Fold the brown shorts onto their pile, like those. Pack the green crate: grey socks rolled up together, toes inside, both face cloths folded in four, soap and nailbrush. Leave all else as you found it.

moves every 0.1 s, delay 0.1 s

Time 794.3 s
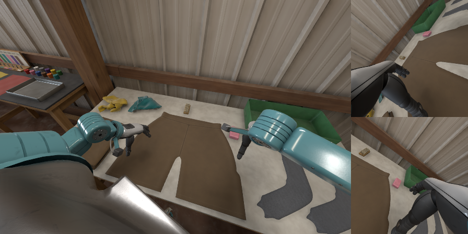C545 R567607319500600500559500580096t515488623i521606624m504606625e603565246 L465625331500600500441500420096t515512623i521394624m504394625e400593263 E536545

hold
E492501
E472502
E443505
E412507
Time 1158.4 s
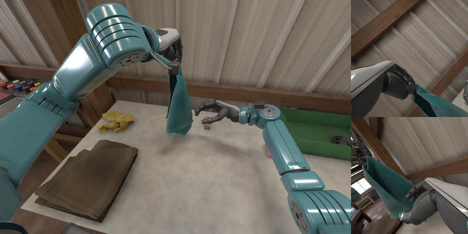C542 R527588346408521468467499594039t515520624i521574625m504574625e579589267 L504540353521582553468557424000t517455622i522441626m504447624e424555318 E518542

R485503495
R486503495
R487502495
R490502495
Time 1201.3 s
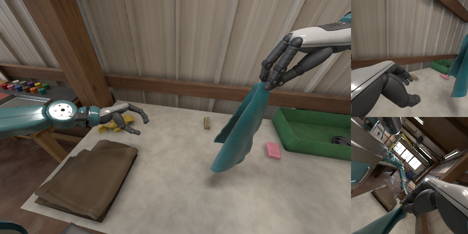C542 R554538316458591502410458505000t513539625i522548625m505544624e607553268 L473589335575564480462517409040t515480625i521425626m504426625e376544276 E518542

hold
hold
hold
hold
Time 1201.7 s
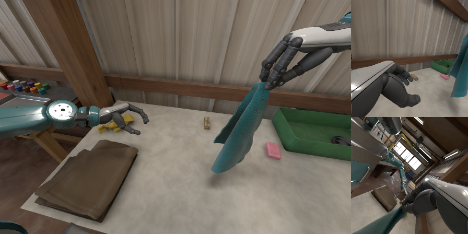C542 R554538316458591502410458505000t513539625i522548625m505544624e607553268 L473589335575564480462517409040t515480625i521425626m504426625e376544276 E518542

hold
hold
hold
hold
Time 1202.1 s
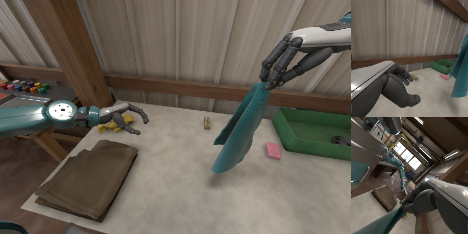C542 R554538316458591502410458505000t513539625i522548625m505544624e607553268 L473589335575564480462517409040t515480625i521425626m504426625e376544276 E518542

Lt500499500i500501500m500501500
L503500499499499499500
L509500498498499498500
L518501497497498496500
L524501496497497495500
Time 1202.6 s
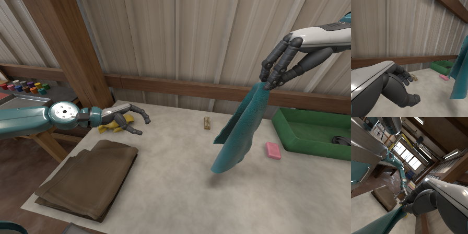C542 R554538316458591502410458505000t513539625i522548625m505544624e607553268 L477589334577561480464516408038t515480625i521426626m504427625e377546278 E518542

L524501495497497495500
L521500496497497495500
L520500496496498496500
L521501495496498496500
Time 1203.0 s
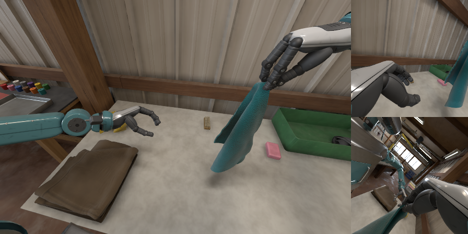C542 R554538316458591502410458505000t513539625i522548625m505544624e607553268 L486589332581555480468514406038t515479625i521426626m504427625e380551282 E518542

L526501494496497494500
L532501493495496493500
L535501494495495492500
L537501495495494492500
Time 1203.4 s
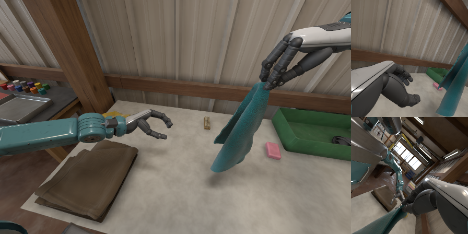C542 R554538316458591502410458505000t513539625i522548625m505544624e607553268 L499589330587545481473510404038t515479625i521426626m504427625e385566285 E518542

L538502494494494491500
L538502493494494491500
L538505494495493491500
L538507496496492492500
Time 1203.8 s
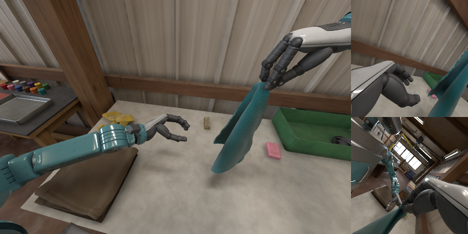C542 R554538316458591502410458505000t513539625i522548625m505544624e607553268 L515590327594532486483505402038t515479625i521426626m504427625e400590284 E518542

L536508497496492492500
L532507497496493493500
L523506497497494495500
L514504498498496497500
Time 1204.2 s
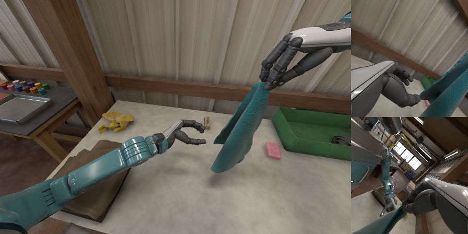C542 R554538316458591502410458505000t513539625i522548625m505544624e607553268 L528592327597523493493501400038t515479625i521426626m504427625e414604279 E518542

L507502499
R499500500
hold
hold
hold
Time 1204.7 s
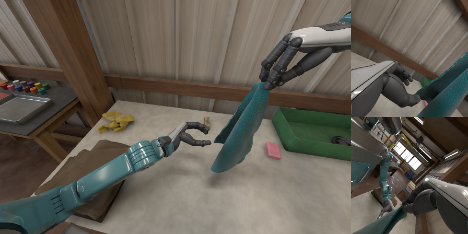C542 R554538316458591502410458505000t513539625i522548625m505544624e607553268 L530593326598521495495500400038t515479625i521426626m504427625e420608275 E518542

L503499500
L506498500
L510498500e509502505
L513498500e511502505
L515499500e515504503
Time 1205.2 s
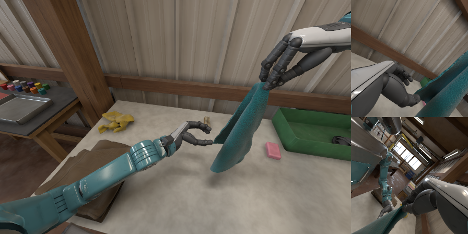C542 R554538316458591502410458505000t513539625i522548625m505544624e607553268 L533592326598521495495500400038t515479625i521426626m504427625e424608277 E518542

L516501500e516505501
L516502499e516505500
L515502499e515504499
L512502499e512504499
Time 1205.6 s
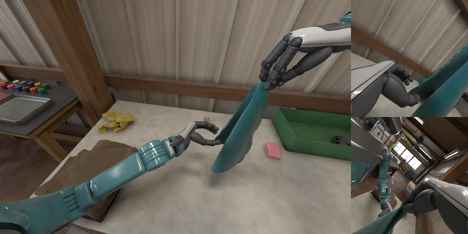C542 R554538316458591502410458505000t513539625i522548625m505544624e607553268 L540593326598521495495500400038t515479625i521426626m504427625e430610277 E518542

L510503499e509503499
L507502499
L504501499t500498500i500503500m500503500
Lt500496499m500501499
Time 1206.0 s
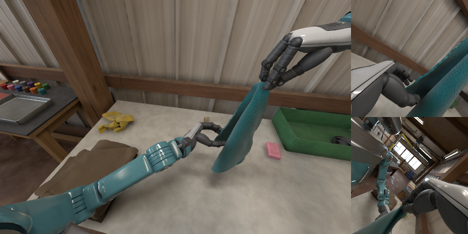C542 R554538316458591502410458505000t513539625i522548625m505544624e607553268 L544593326598521495495500400038t515479625i521427626m504427625e433611277 E518542

L501500499t500498500m500502500
L500500499t500499500i500501500
L500500498t500496499i500503499m500502500
Lt500496500i500506500m500504500
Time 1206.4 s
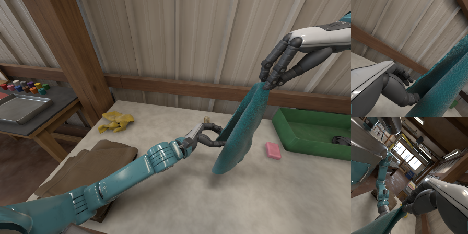C542 R554538316458591502410458505000t513539625i522548625m505544624e607553268 L544594325598521495495500400032t515477624i521429626m504429625e434611277 E518542

L500500499t500496500i500505500m500505500
L500500499i500504500m500505500
L500500498t500497500i500505500m500505500
Lt500497500i500505500m500505500
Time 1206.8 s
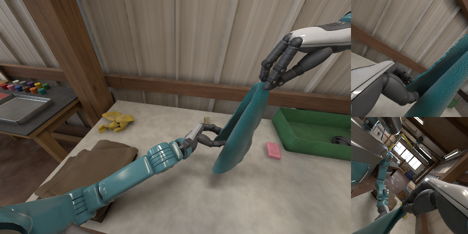C542 R554538316458591502410458505000t513539625i522548625m505544624e607553268 L544594325598521495495500400022t515472624i521435625m504435625e434612276 E518542

L500500499t500496500i500505500m500505500
L500500499t500496500i500505500m500505500
L500500498t500496500i500505500m500505500
Lt500496500i500505500m500505500
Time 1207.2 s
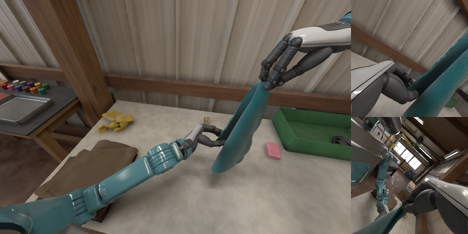C542 R554538316458591502410458505000t513539625i522548625m505544624e607553268 L544594324598521495495500400012t516468624i521442626m504441625e434612276 E518542

L500500499t500496500i500506500m500505500
Lt500496500i500506500m500505500
Lt499496500i500506499m500505500
Lt499495500i500506498m500505500
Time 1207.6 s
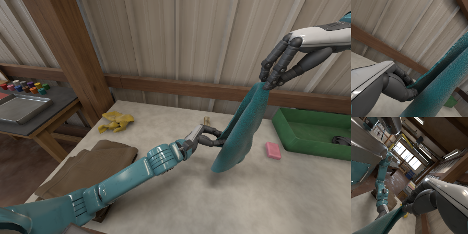C542 R554538316458591502410458505000t513539625i522548625m505544624e607553268 L544594324598521495495500400002t516464624i521448626m504447626e434612275 E518542

Lt500494500m500506500
Lt500496499i500503499m500502499
Lt501492497i499505498m500503498
Lt501487496i499508497m500504497
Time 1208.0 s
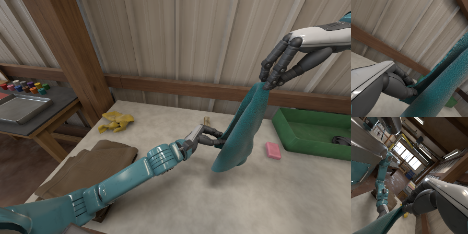C542 R554538316458591502410458505000t513539625i522548625m505544624e607553268 L544594324598521495495500400000t515464625i522449626m504450626e434612275 E518542

Lt501485495i499510496m500506497
hold
Lm501505498
Li498509497
hold
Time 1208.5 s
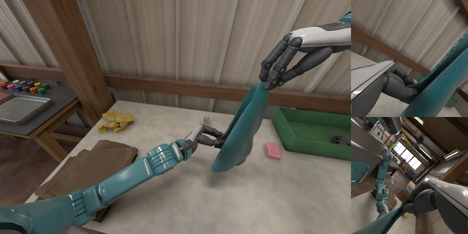C542 R554538316458591502410458505000t513539625i522548625m505544624e607553268 L544594324598521495495500400000t515463625i522450625m504451626e434612275 E518542

hold
hold
hold
hold
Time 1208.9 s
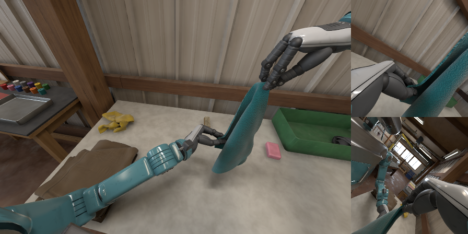C542 R554538316458591502410458505000t513539625i522548625m505544624e607553268 L544594324598521495495500400000t515464625i522451625m504451626e434612275 E518542

hold
hold
hold
hold
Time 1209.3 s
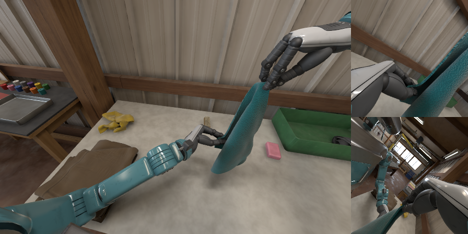C542 R554538316458591502410458505000t513539625i522548625m505544624e607553268 L544594324598521495495500400000t515464625i522451625m504451626e434612275 E518542

hold
R501501500 L499499500500500501500
R503502500 L497497500501501503500
R505504500 L494494501501501506500
R507506500 L492492503501502509500
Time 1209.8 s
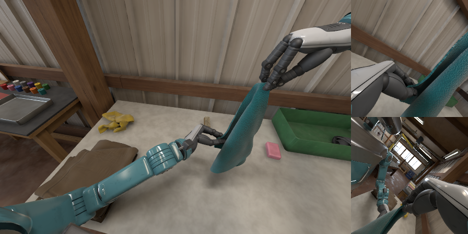C542 R555538316458591502410458505000t513539625i522548625m505544624e608554268 L543593324597524495494500400000t515464625i522451625m504451626e432611278 E518542

R509508500 L490490504501503511500
R510509500 L489489503501503513500
R510509500 L488488503501503513500
R510509500 L488488503501503514500
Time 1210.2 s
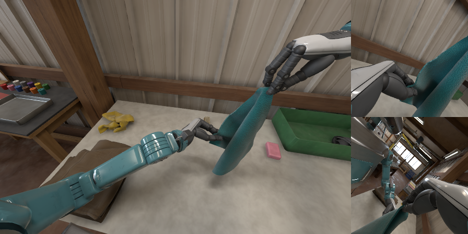C542 R558542316458591502410458505000t513539625i522548625m505544624e609556266 L539589325591540492491500400000t515464625i522451625m504451626e429604289 E518542

R510509501 L488489504501503514500e495477528
R510509501 L489489503501503514500e496476527
R510509500501500499500 L488489503501503514500
R510509500 L489488503502503514500
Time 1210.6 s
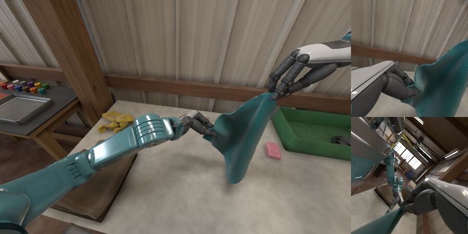C542 R562545317458591502410457505000t513539625i522548625m505544624e611558264 L533585326581557489487500401000t515464625i522451625m504451626e428594300 E518542

R510510500 L490488503502503513500
R510511501 L491489503501503513500
R509511501 L492490503501503514500
R509512501 L493490503502504514500
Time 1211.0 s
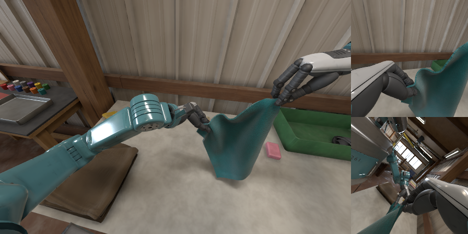C542 R567550317458591503409458504000t513539625i522548625m505544624e612560263 L528581327568572487483499401000t515464625i522451625m504451626e430585308 E518542

R508513500 L494491503502504513500
R508513500 L494491503502503513500
R508513501 L494491502503503513500
R508513501 L495491502503504513500
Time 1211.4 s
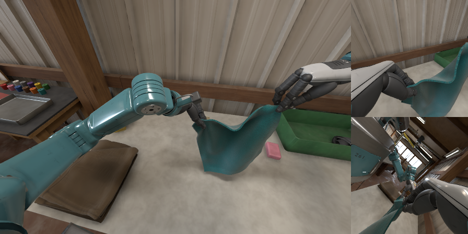C542 R570555317458591503409458504000t513539625i522548625m505544624e613562261 L525578329552584487478498402000t515463625i522451625m504451626e433577313 E518542

R508513501e504503495 L495491502502504514500
R508513501 L495491502502503514500
R509513501 L495491502503503513500
R508513500 L495492502503504513500e506474509
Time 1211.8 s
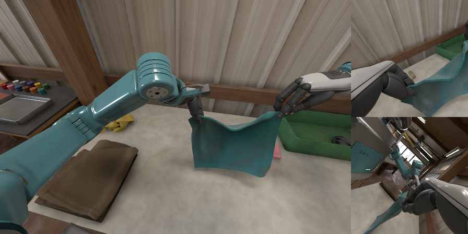C542 R573561317458591503409458504000t513539625i522548625m505544624e614564259 L522574329534593488474497404000t515463625i522451625m504451626e438568318 E518542

R507512500 L495492502502503512500e502469509
R506510500 L496493502502502510500e501470508
R504507501 L497496501501502507500e500479505
R503504501 L498498501500501505500e499486503
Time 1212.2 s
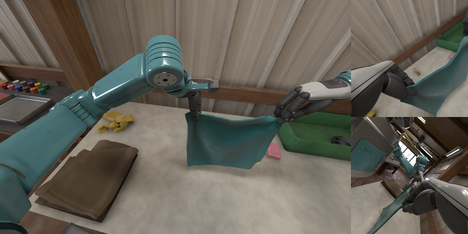C542 R576565317458591503409458504000t513539625i522548625m505544624e615566258 L520572330518598490470496405000t515463625i522451625m504451626e439557321 E518542

hold
R501501500 L499499500
hold
R500500500
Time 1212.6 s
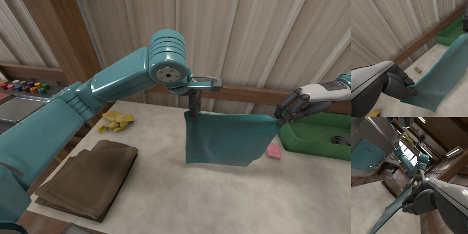C542 R577566318458591503409458504000t513539625i522548625m505544624e615566258 L519571330515598490470495405000t515463625i522451625m504451626e439555321 E518542

hold
hold
hold
hold
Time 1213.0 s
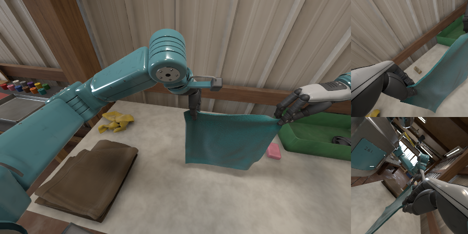C542 R577566318458591503409458504000t513539625i522548625m505544624e615566258 L519571330515598490470495405000t515463625i522451625m504451626e439555321 E518542

hold
hold
hold
hold
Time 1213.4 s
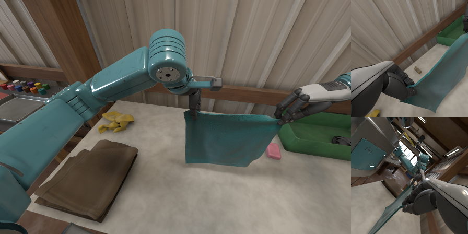C542 R577566318458591503409458504000t513539625i522548625m505544624e615566258 L519571330515598490470495405000t515463625i522451625m504451626e439555321 E518542

hold
hold
hold
hold
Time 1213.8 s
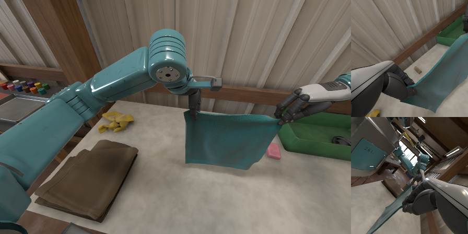C542 R577566318458591503409458504000t513539625i522548625m505544624e615566258 L519571330515598490470495405000t515463625i522451625m504451626e439555321 E518542

hold
hold
hold
hold
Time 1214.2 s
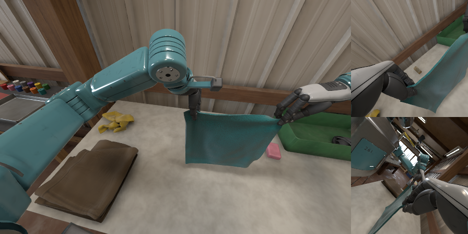C542 R577566318458591503409458504000t513539625i522548625m505544624e615566258 L519571330515598490470495405000t515463625i522451625m504451626e439555321 E518542

hold
hold
hold
hold
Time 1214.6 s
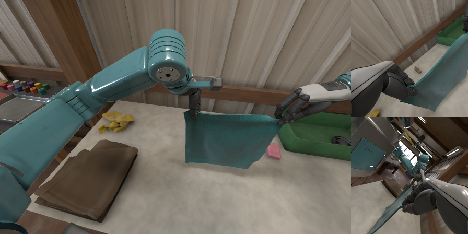C542 R577566318458591503409458504000t513539625i522548625m505544624e615566258 L519571330515598490470495405000t515463625i522451625m504451626e439555321 E518542

hold
hold
hold
hold
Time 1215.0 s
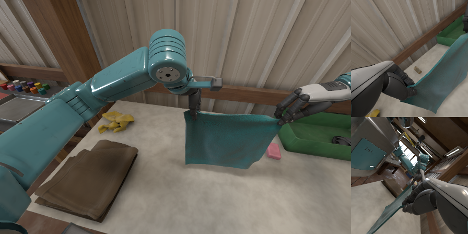C542 R577566318458591503409458504000t513539625i522548625m505544624e615566258 L519571330515598490470495405000t515463625i522451625m504451626e439555321 E518542

R500502500 L500502500501500500500
R500505500 L500505499e496496500
R500509499 L500509499501501500500e493493500
R500513498 L500513498502501501500e494497500
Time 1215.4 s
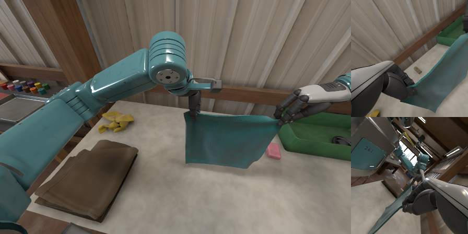C542 R577568318458591503409458504000t513539625i522548625m505544624e615567257 L519573330515598491470496405000t515463625i522451625m504451626e437554321 E518542

R500516498499499501500 L500517498503500501500
R500518497 L500519498503500501500
R499519496 L500519497
R499519494 L500519495501501501500
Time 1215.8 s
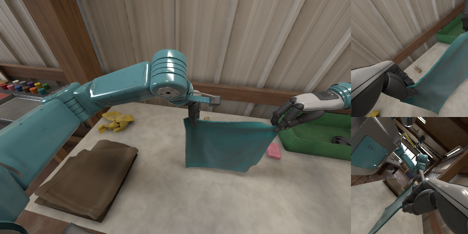C542 R577574316457590501410457504000t513539625i522548625m505544624e615571255 L519580330514599494469499405000t515463625i522451625m504451626e436557321 E518542

R499518492 L499518492501500501500
R498517490 L498517490500500502500
R498515488 L497516488
R497514487 L497515488499500502500
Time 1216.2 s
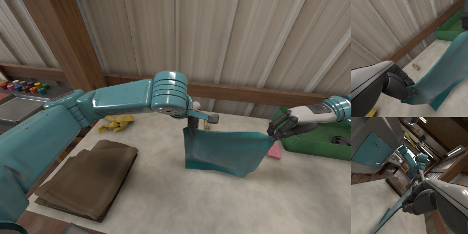C542 R576582313458591502410458504000t513539625i522548625m505544624e616576250 L519587326512599495469499405000t515463625i522451625m504451626e436561320 E518542

R497514486 L497515487
R497515486 L498514487499500502500
R497515486 L497515487498500502500
R497514486 L497514487
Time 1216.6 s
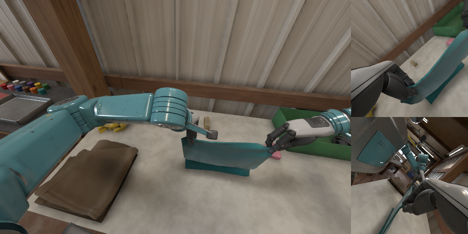C542 R575588307458591502410458504000t513539625i522548625m505544624e617581243 L517593321510599494469497405000t515463625i522451625m504451626e436564319 E518542

R497514486 L497514487498500501500
R497514486 L497514487497500502500
R497514486 L497514487497500502500
R497513485e505505482 L497514487497501502500e500504498
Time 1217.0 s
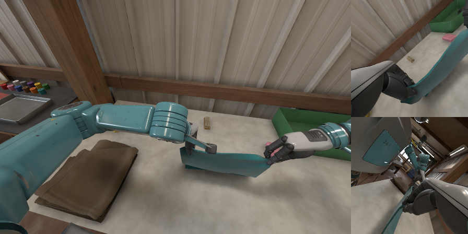C542 R573594301458591502410458504000t513539625i522548625m505544624e618584236 L516599315508599490469493405000t515463625i522451625m504451626e437568318 E518542

R497513485 L497513486496501502500
R497513485 L497512486496500502500
R497513486 L497514486496500502500
R497513485 L497514486495500502500
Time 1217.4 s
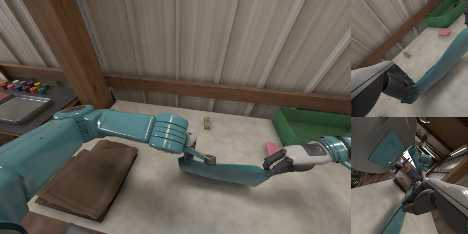C542 R572599295458591502410457504000t513539625i522548625m505544624e619586229 L515605309505599485469487406000t515463625i522451625m504451626e437571317 E518542

R497513485 L497513486494500502500
R497513485 L497513486494500503500
R496512485 L497513486493500503500
R497512485 L497513487492500503500
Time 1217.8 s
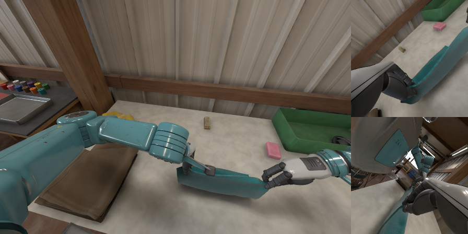C542 R571605289458591502410458504000t513539625i522548625m505544624e620588222 L513611303501597477470479407000t515463625i522451625m504451626e437574315 E518542

R497511486 L497512488492500502500
R497509488 L497510490493500502500
R498506492 L498507493495500502500
R499504495 L499504495
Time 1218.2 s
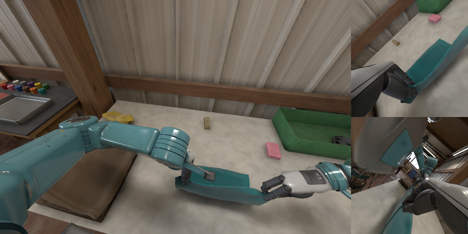C542 R569609283458591502410458504000t513539625i522548625m505544624e620589216 L512615298498594467471468410000t515463625i522451625m504451626e437577314 E518542

R500502498 L500502498499500500500
hold
hold
hold
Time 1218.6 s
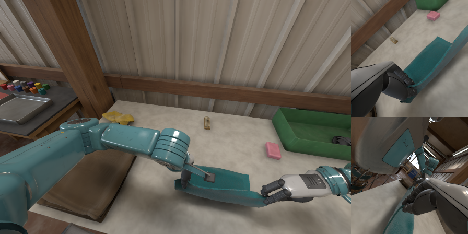C542 R569610282458591502410457504000t513539625i522548625m505544624e620589216 L512616297498594465471466410000t515463625i522451625m504451626e437578314 E518542

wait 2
R500501501 L500501501499500501500
R501502503 L500502502498500501500
R502505506500500501500 L502504505496500501500
R503507509 L502506507495500502500
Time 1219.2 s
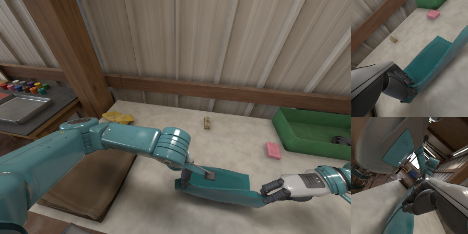C542 R570611284457590502410457504000t513539625i522548625m505544624e620590217 L512617298497593463471463412000t515463625i522451625m504451626e437578314 E518542

R504509512500501501500 L503508510493499503500
R504510513500501501500 L504509511492499503500
R504511514500501502500 L504510511492499503500
R504510514 L504509510493499503500
